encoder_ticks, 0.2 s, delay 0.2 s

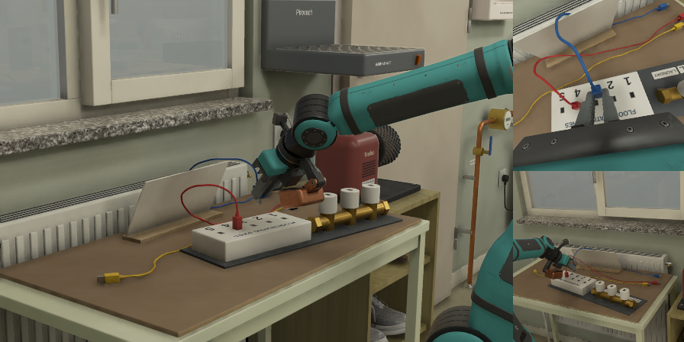R joints -11 -28 137 -35 37 -128, 495 3 129, 65 -23 -73, -33 -94 0, 14. Base. Camera -311 1401 512, 49 -84 -21, -86 -51 1
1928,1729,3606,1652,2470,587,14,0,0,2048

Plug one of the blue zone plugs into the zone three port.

1907,1742,3635,1617,2434,634,0,0,0,2048
